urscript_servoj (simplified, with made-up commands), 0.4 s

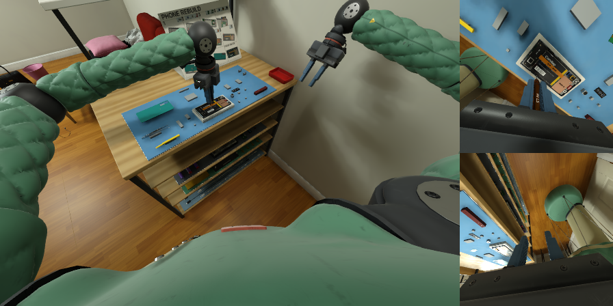R joints 62 78 -54 111 -63 95 -80, 615 -455 157, -20 46 -86, -91 -41 0, 34. L joints 80 23 -78 108 84 -100 136, 674 -70 100, 0 0 -100, 79 -61 0, 12. Torso joints 580. Base. Camera 130 -22 506, 54 -13 -83, -24 -97 0
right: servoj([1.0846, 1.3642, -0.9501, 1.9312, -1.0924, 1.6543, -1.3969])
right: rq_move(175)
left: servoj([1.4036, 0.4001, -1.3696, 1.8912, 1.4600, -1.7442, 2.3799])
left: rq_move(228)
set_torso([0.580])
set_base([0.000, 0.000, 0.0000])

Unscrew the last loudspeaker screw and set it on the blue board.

right: servoj([1.0847, 1.3646, -0.9499, 1.9334, -1.0926, 1.6534, -1.3954])
left: servoj([1.4346, 0.2979, -1.4010, 1.7736, 1.4620, -1.7160, 1.7571])
left: rq_move(254)
set_base([0.000, 0.000, 0.0002])
